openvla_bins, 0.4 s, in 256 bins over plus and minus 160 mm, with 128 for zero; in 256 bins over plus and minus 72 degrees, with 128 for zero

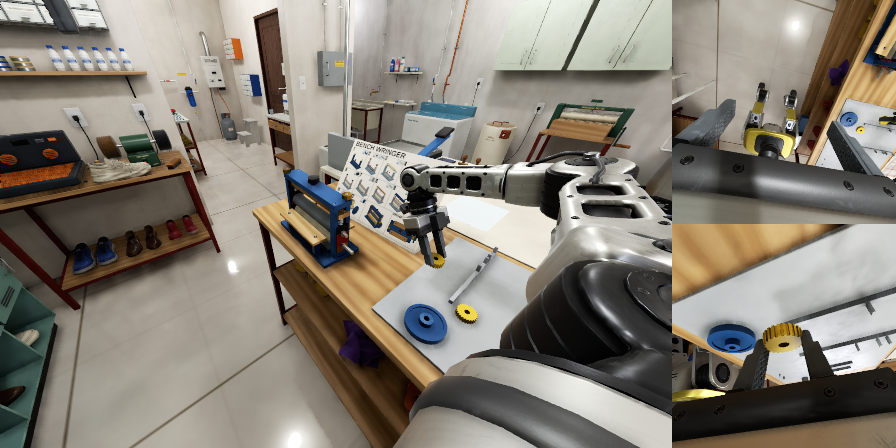R 256 84 577, 28 95 11, 85 -30 44, 39. L -245 -130 129, 0 82 57, 77 -36 53, 110. Base. Head -40 34. Camera 496, 0 -83 -56

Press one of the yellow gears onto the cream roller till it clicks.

102 127 131 151 118 139 67 128 128 128 128 128 128 255 128 128 128 128 128
